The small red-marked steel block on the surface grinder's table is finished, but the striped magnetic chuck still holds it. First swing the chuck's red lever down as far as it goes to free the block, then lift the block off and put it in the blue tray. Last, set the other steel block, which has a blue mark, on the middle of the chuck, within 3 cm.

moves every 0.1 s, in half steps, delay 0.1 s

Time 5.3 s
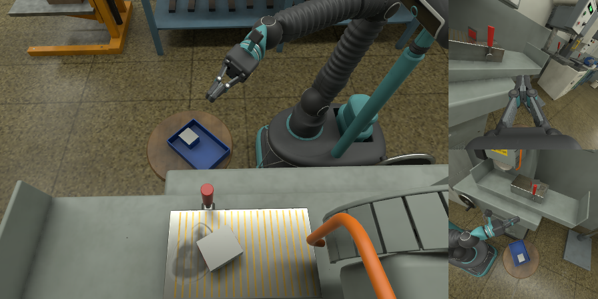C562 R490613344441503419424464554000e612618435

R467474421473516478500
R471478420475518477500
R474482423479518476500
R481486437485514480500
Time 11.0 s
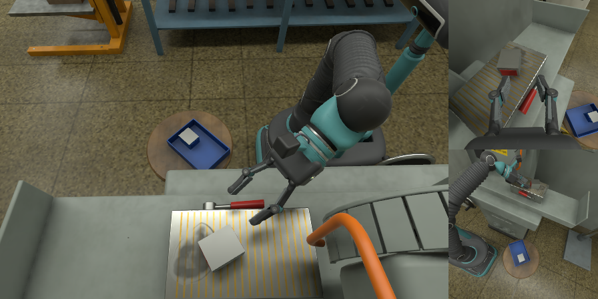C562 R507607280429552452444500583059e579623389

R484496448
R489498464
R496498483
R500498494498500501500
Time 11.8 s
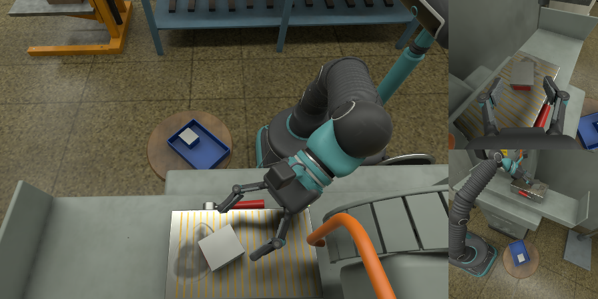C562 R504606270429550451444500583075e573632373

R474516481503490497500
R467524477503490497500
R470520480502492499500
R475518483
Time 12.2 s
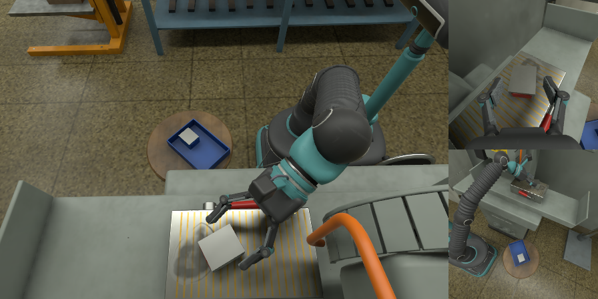C562 R499610266433553448439500579075e569635370

R481516485
R490508491
R495502497
hold
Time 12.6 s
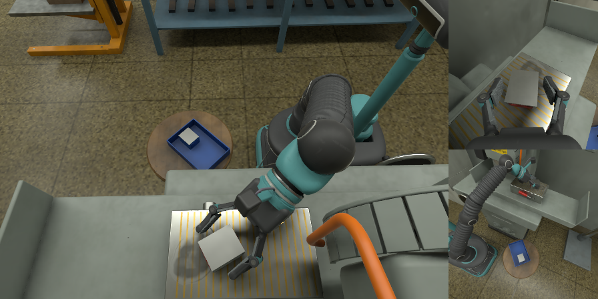C562 R496613264433553447438500578075e566639366

R499500502500500500460
R500500500500500500460
R500498500500500500460
R500500500
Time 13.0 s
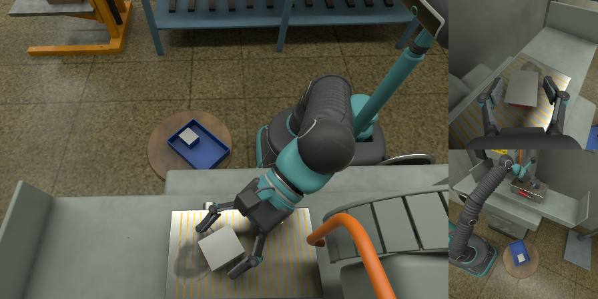C562 R496613264433553447438500578075e566639366

hold
R499500502500500500460
R500500500501500498490
R500502500500500500490
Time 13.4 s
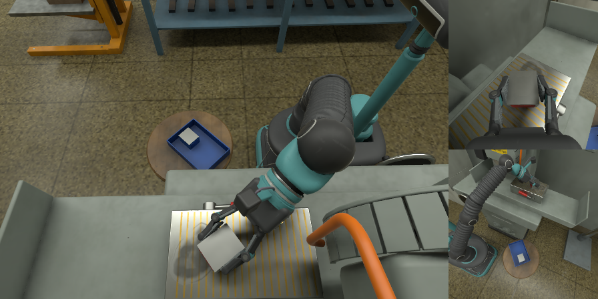C562 R496612264434553447438500579050e565640365

R499498502499500502490
R500480508497500503490
R497460518496500507500
R499450527494500509500
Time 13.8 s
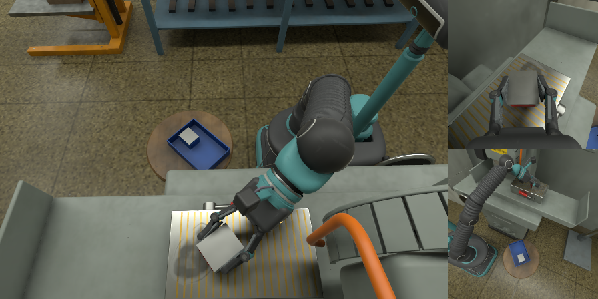C562 R495611264433552447438500579050e566639366

R501456529494498507500
R501474519
R502488509498500501500
hold
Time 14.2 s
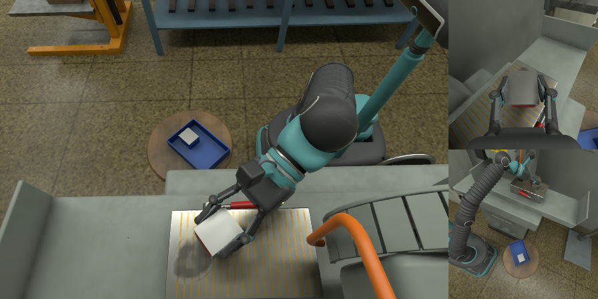C562 R495605269431548445437500578050e567635370

hold
R503494503499500502500
hold
R500494516500502500500
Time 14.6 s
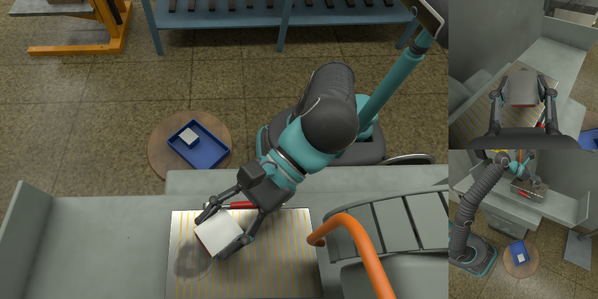C562 R495605268431547445438500578050e568635371

R496496540500508500500
R492496570498516501500
R491502593498520501500
R487512606500524500500
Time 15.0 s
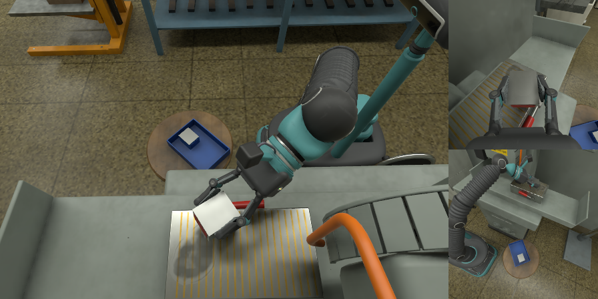C562 R494605278426546450444500583050e571629380

R486520610501528498500
R485530606501530498500
R484538601501530496500
R483548597503528497500
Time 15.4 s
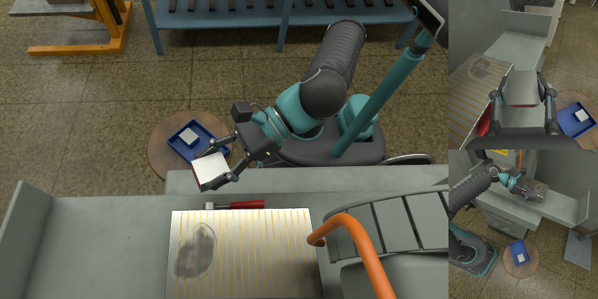C562 R490611301418547466462500592050e578620398

R484556595503530497500
R483562589501530496500
R482568584501530496500
R483572580502530494500
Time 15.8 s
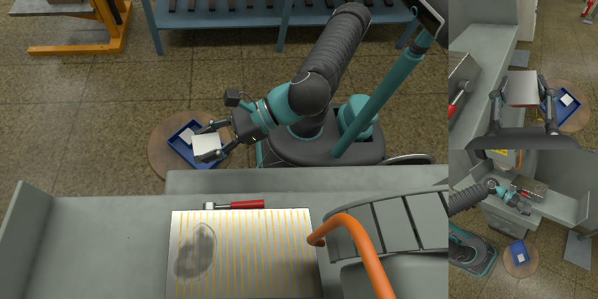C562 R487624320414549484482500598050e583617410

R484574578502530494500
R484576577499530496500
R485578573499528496500
R486582569501528496500
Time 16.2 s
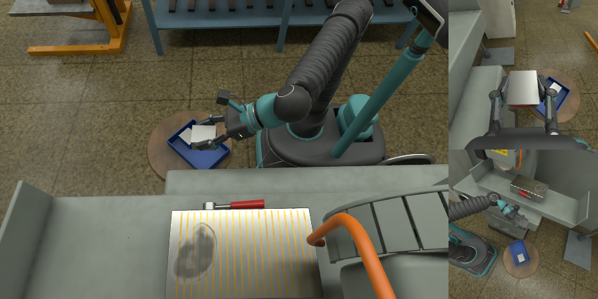C562 R483641337414551502503501600050e586617416

R486586562502528494500
R487588559499526496500
R490592553499524496500
R492594547501524496500
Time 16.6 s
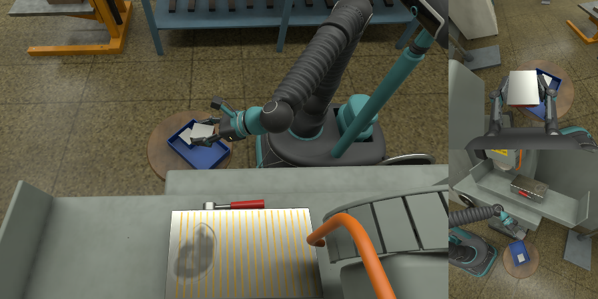C562 R480660350418554518521501598050e585616416

R493598542501522496500
R493596535499520496500
R494594530499518498500
R498580522499516498500
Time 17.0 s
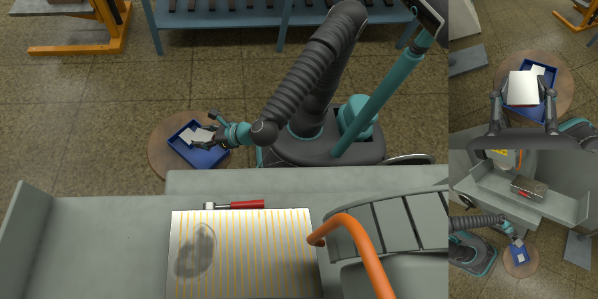C562 R478684359423556531538500593050e580618411

R500562515501510498500
R500534508500506500500
R501512502
hold
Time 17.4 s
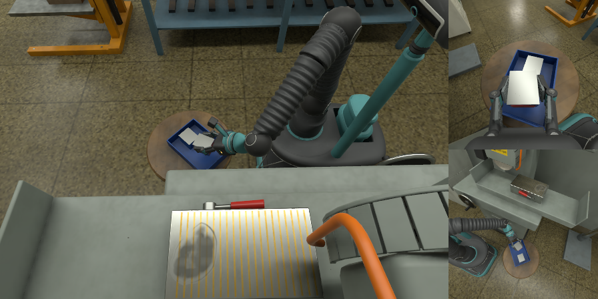C562 R478694361426557535543500590050e577619407

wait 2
R502496501
R502500499
R505516495
R508532494501498498500
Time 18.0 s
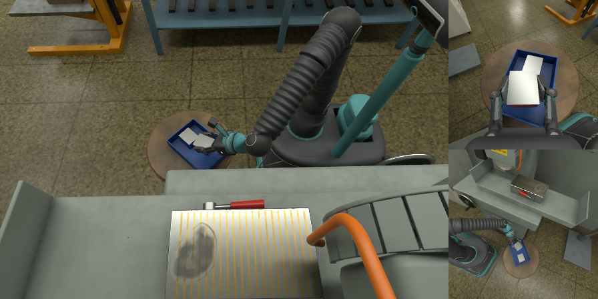C562 R478694361426557535543500590050e577619407

R507544496
R504546499
R502544499
R502538499
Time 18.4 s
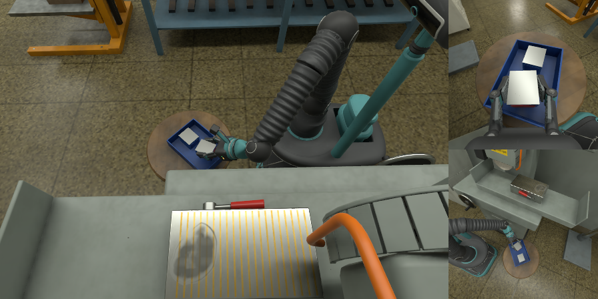C562 R479705360426557534542500591050e573620403

R502528501
R502518501
R502506501
R502506501
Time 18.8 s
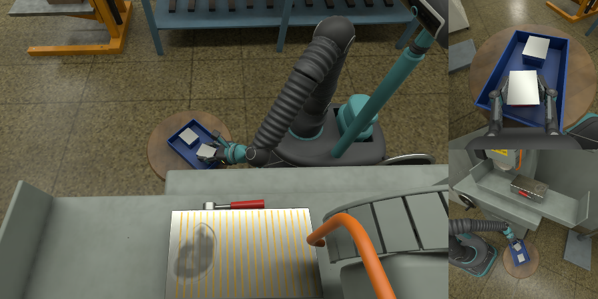C562 R479710360425556535542500591050e572621401

hold
hold
R499508502499500498513
hold
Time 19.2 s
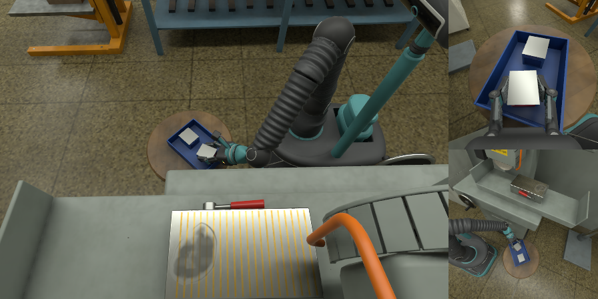C562 R479710360425556535542500591050e572621400

hold
R499508502
hold
hold
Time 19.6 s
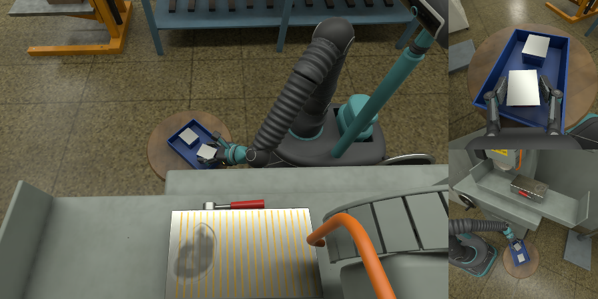C562 R479711360425557535542500591063e572621400

R498490501
R494470507
R485458517500504500509
R476458529500512500500
